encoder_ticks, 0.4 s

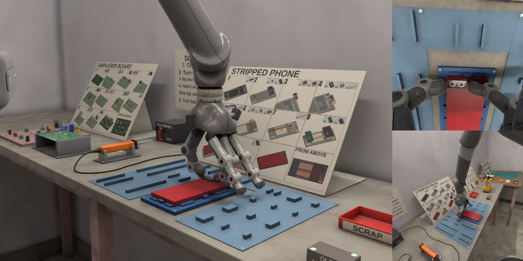R joints -39 53 -24 105 30 36 48, 555 175 24, 0 0 -100, 36 -93 0, 33, tips 0 -30 158, 30 121 160, 0 27 161, -30 122 159. Torso joints 830. Base. Camera 204 -671 308, 35 92 -19, 94 -35 0
1602,2646,1771,3242,2387,2460,2599,33,0,-30,158,30,121,160,0,27,161,-30,122,159,830,0,0,2048

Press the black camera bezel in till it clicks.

1575,2644,1736,3245,2362,2464,2623,34,0,-30,158,30,125,157,0,27,160,-30,125,157,830,0,0,2048
